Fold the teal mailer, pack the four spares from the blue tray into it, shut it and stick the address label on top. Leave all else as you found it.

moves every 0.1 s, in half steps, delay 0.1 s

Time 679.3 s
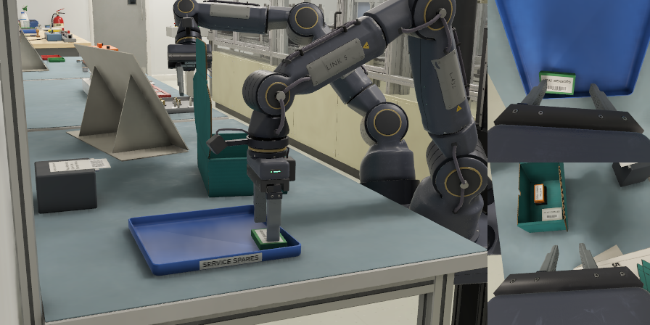C515 R469562648509583445401500483040e541520679 L511598504500600500480500598084e577507531

L499472477
L499472458500500500500
L500482466
L501492485
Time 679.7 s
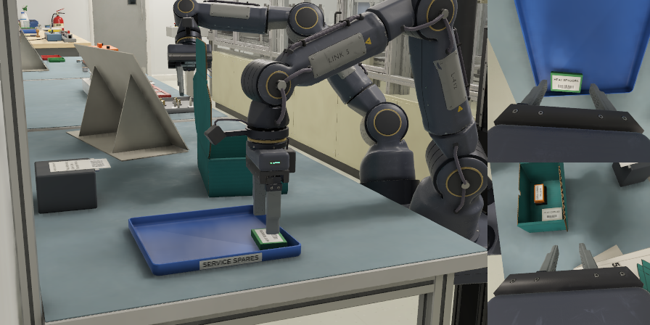C515 R469562648509583445401500483040e541520679 L510593498500600500480500598087e577508529

hold
hold
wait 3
L503512503
L503526505500498500500
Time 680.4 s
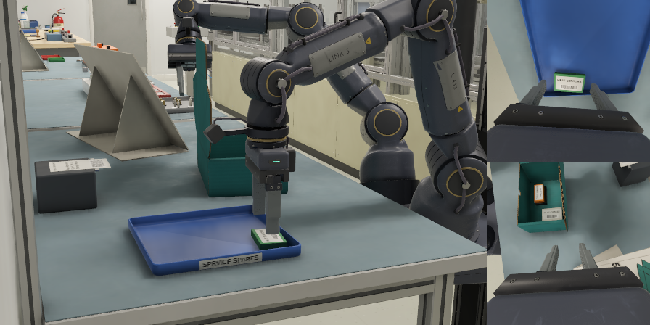C515 R469562648509583445401500483040e542520679 L510593498500600500480500598087e577508529

L501534503
L502532501500498500471
L502522501
hold
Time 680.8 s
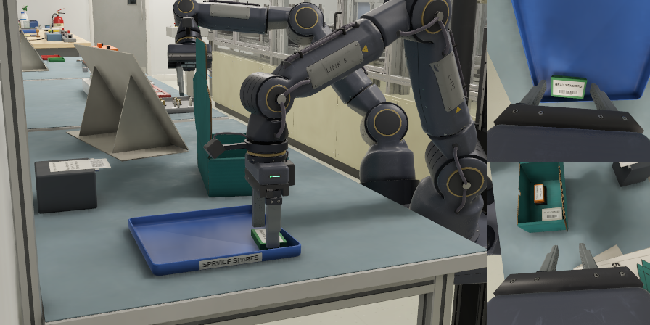C515 R469562648509583445401500483040e541520679 L510601498500600500479500598086e574509529

hold
hold
hold
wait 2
L503472499
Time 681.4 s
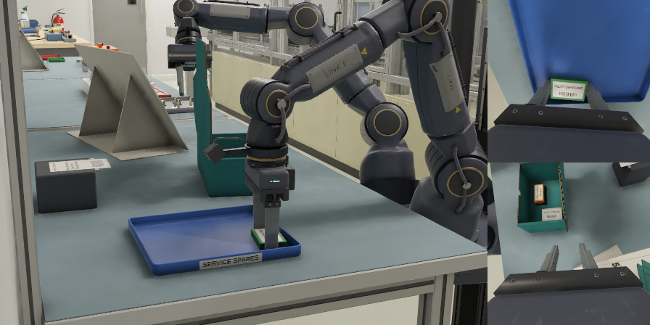C515 R469562648509583445401500483040e542520679 L510601498500600500479500598068e574509529

L501444503
L503414516500502500500
L506402533
L511422569500502500500
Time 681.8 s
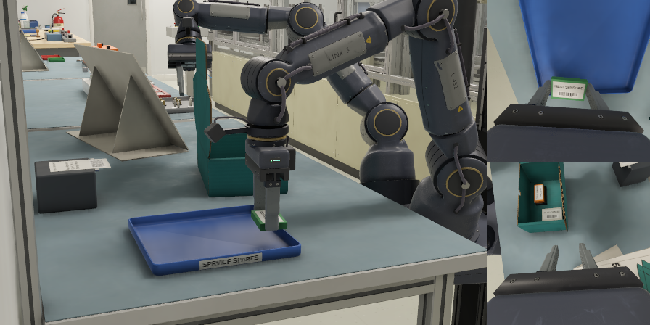C515 R469562648509583445401500483040e542520679 L510587500500600500480500598068e581506530

L513452601
L515470616501502498500
L514478618
L508482618502502501500
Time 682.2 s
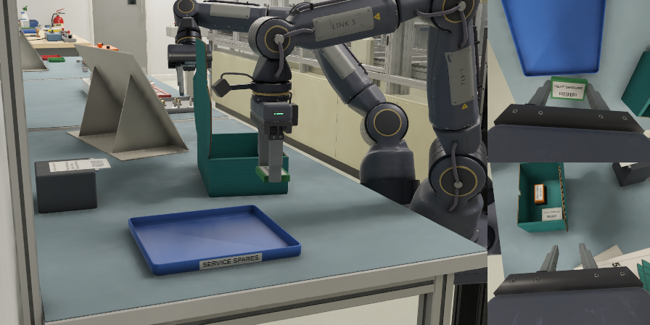C515 R469562648509583445401500483040e541520679 L513577522500600500481500598068e590503534

L501484618500504500500
L494488622
L488494620
L485500617502502501500e470498547
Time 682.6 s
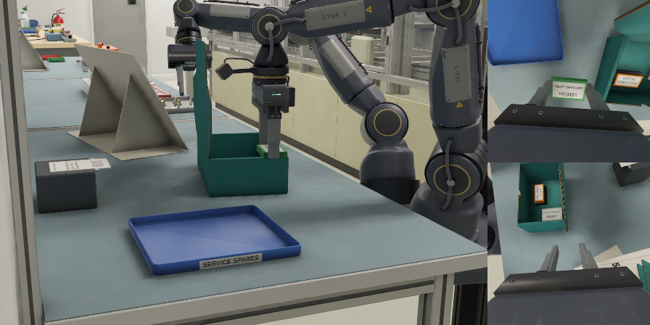C515 R469562648509583445401500483040e541520679 L512574549500600499482501598068e588502540

L483506616
L482512620502502501500
L482518614
L485518596
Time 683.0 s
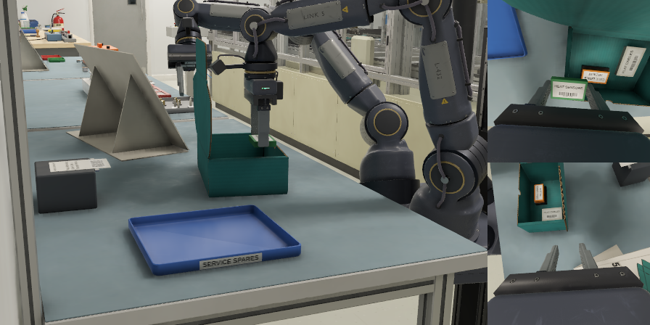C515 R469562648509583445401500483040e541520679 L508576575500600500484500599068e580503552

L491512573
L496506539
L501502511
hold
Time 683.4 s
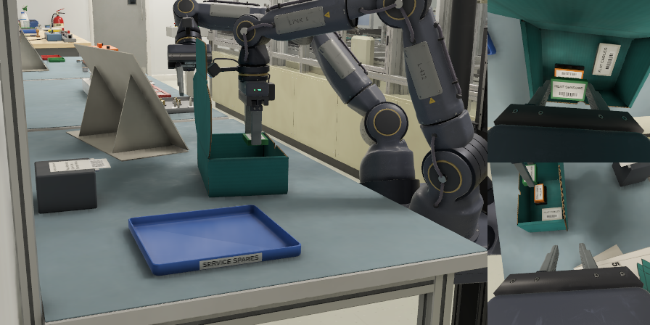C515 R469562648509583445401500483040e542519679 L506579589500600500484500599068e576504557

hold
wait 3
L501498496
hold
hold
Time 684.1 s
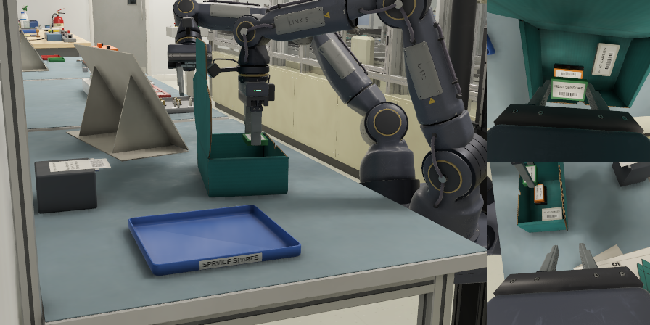C515 R469562648509583445401500483040e542520679 L506579588500600500484500599068e576504557

hold
L503544499
L503584499
L503576499
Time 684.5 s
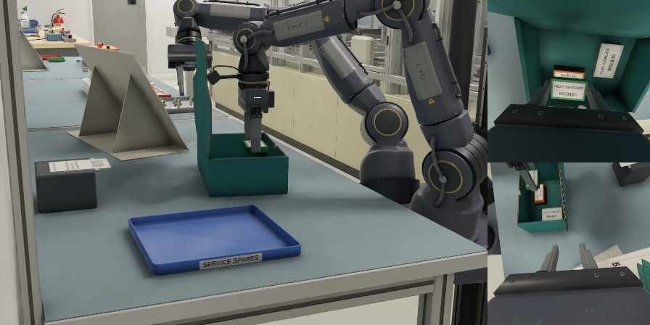C515 R469562648509583445401500483040e541520679 L506588588500600500484500599068e574505558

L503546499499500502511
L504520499
L503506499
hold
